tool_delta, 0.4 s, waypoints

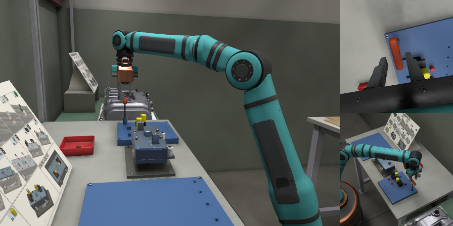R -192 196 1173, 0 100 0, 98 0 19, 36. Camera 1241, 1 23 97, 100 -3 0

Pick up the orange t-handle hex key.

R499500550500500500500
